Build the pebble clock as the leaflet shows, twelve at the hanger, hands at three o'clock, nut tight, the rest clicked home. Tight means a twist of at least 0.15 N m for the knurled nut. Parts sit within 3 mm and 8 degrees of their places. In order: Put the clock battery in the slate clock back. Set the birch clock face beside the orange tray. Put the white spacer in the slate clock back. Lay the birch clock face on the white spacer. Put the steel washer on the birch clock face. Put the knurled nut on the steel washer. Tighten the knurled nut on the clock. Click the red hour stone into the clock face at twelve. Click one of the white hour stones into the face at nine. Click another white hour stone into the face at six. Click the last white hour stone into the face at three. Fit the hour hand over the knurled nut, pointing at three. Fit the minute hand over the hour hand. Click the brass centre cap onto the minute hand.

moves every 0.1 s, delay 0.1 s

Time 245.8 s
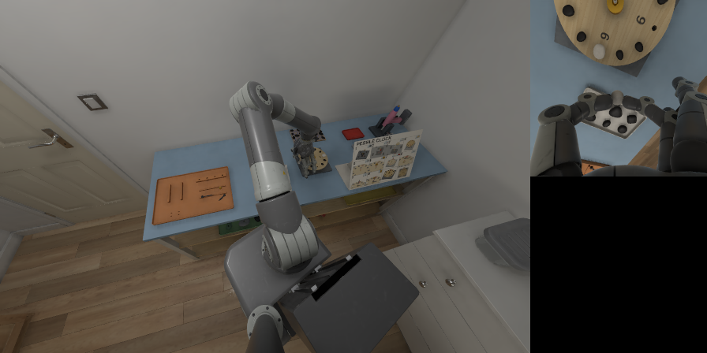C557 R557705417500600499552499414014t500479658i530596676m500516660r470595676e494577369 E466557

R545506504501516499500e526522513
R538506504500512499500
R531507503500509500500
R523508502501506500500
R514508501501503499500
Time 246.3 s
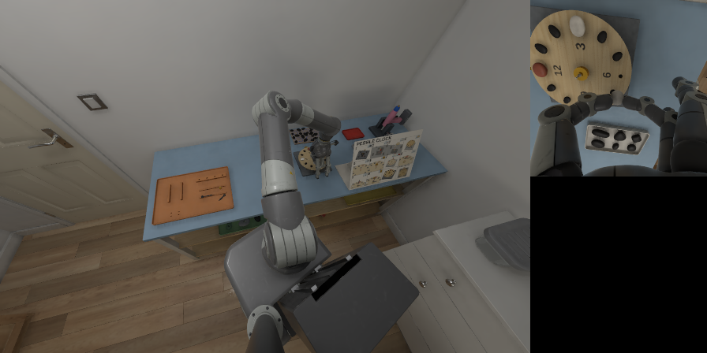C557 R580709419500600498525498403014t500479658i530596676m500516660r470595676e509588376 E466557

R506505500
hold
R500500500
hold
hold
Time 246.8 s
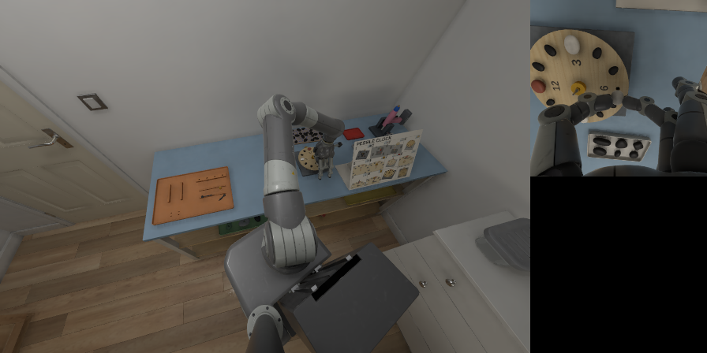C557 R584712420500600499523499403014t500479658i530596676m500516660r470595676e512591377 E466557

R500503500
R500505500500500501500
R500507499
R501507499
R500506499
